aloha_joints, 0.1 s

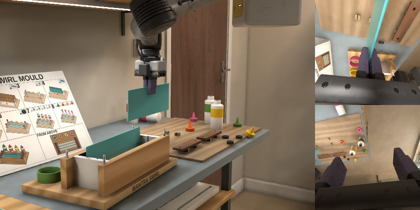R joints 32 131 -38 130 118 -70 40, 250 -500 516, 0 0 -100, -49 -87 0, 94. L joints 69 27 -101 114 64 -80 -28, 387 59 203, 1 0 -100, -88 48 -1, 3. Torso joints 740. Base. Camera 307 1485 388, 4 -99 -16, -100 -4 0
[1.199, 0.471, -1.755, 1.982, 1.112, -1.394, -0.486, 0.03, 0.553, 2.288, -0.668, 2.266, 2.057, -1.217, 0.695, 1.00, 0.740, 0.000, 0.000, 0.000]

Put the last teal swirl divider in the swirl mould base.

[1.225, 0.640, -1.748, 2.047, 1.142, -1.369, -0.586, 0.00, 0.551, 2.288, -0.666, 2.266, 2.056, -1.217, 0.696, 1.00, 0.740, 0.000, 0.000, 0.000]
